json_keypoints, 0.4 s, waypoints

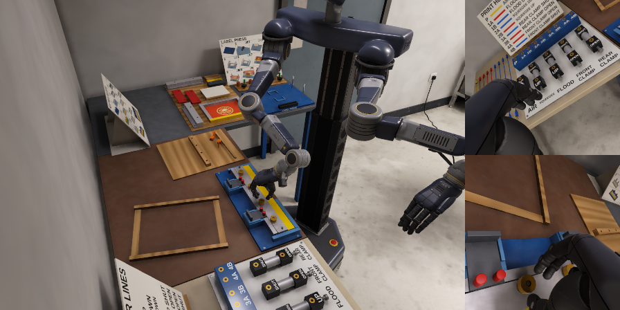R 464 48 76, -1 -1 -100, 39 -92 0, 27, tips 16 27 124, 23 69 125, 6 70 125, -10 40 65, -21 39 59. L 401 560 273, 0 0 -100, -92 38 0, 96, tips 15 12 123, 21 -106 124, 4 -106 125, -13 -107 122, -28 -104 102. Base. Camera 1257 632 1014, -58 -55 -60, -68 73 -1
{"right": {"points": [465.7, 49.5, 195.7, 454.8, 69.9, 75.6, 473.2, 26.5, 75.8], "thumb": [15.6, 27.3, 123.7], "index": [23.2, 69.1, 125.0], "middle": [6.1, 69.8, 124.7], "ring": [-10.3, 40.2, 65.2], "little": [-21.3, 39.3, 58.5]}, "left": {"points": [401.4, 560.8, 393.3, 347.5, 582.7, 273.4, 454.5, 538.1, 273.2], "thumb": [15.1, 12.0, 123.1], "index": [21.1, -105.7, 124.2], "middle": [4.0, -106.2, 125.3], "ring": [-12.5, -106.9, 121.5], "little": [-28.1, -104.4, 102.2]}, "base": [0.0, 0.0, 0.000]}

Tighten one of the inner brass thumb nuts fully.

{"right": {"points": [467.1, 49.8, 199.5, 446.3, 66.1, 79.5, 486.4, 31.6, 79.5], "thumb": [15.2, 23.2, 124.3], "index": [23.7, 70.8, 125.5], "middle": [6.1, 71.3, 125.2], "ring": [-10.4, 40.1, 65.7], "little": [-21.6, 38.8, 60.0]}, "left": {"points": [401.4, 560.6, 393.3, 347.5, 582.6, 273.4, 454.6, 538.0, 273.2]}}
